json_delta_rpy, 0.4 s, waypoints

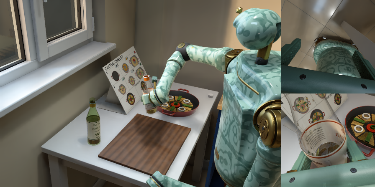R 419 -436 927, 21 -84 -51, -93 -33 17, 61. L 377 165 710, 0 0 -100, 0 -100 0, 110. Base. Camera 442 931 1662, 1 -89 -46, -100 -4 4

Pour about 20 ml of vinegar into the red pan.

{"right": {"position": {"x": 91.3, "y": 21.7, "z": -14.5}, "rotation": {"roll": -2.3, "pitch": -9.8, "yaw": 14.2}, "grip": 0.46}, "left": {"position": {"x": 0.0, "y": 0.2, "z": -0.2}}, "base": {"forward": 0.3, "left": 0.3, "turn_left": 0.1}}
